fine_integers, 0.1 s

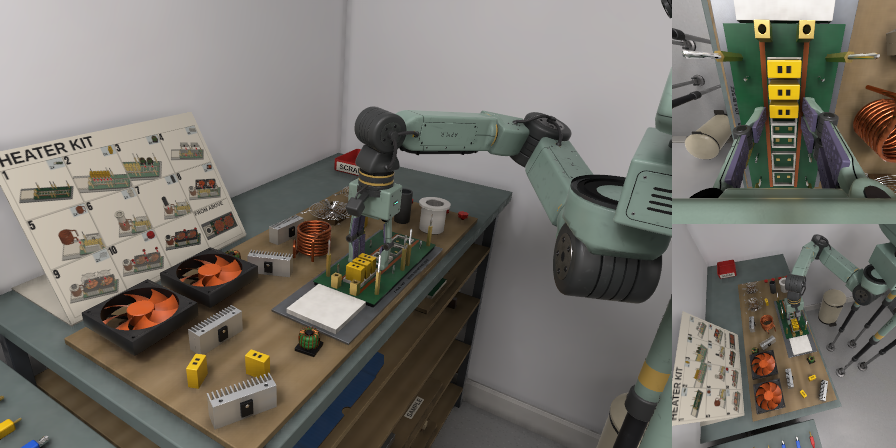R 606 -6 62, 0 0 -100, 100 3 0, 46. Base. Camera 203 724 514, 50 -75 -42, -82 -57 4
60558,-571,6189,21814,22577,8,4567,0,0,0

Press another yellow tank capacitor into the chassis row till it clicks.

60556,-564,6147,21814,22588,37,4570,-15,1,-1
